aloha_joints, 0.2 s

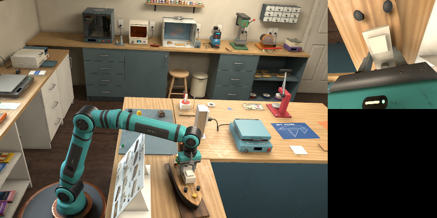R joints 16 12 81 0 86 -116, 759 -195 137, 0 0 -100, -98 -18 0, 53. Base. Camera 537 -1240 1127, 6 86 -51, 100 -4 6
[0.272, 0.215, 1.414, 0.001, 1.506, -2.028, 0.48, 0.000, 0.000, 0.000]

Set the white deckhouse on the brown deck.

[0.272, 0.216, 1.427, 0.001, 1.496, -2.037, 0.41, 0.000, 0.000, 0.000]
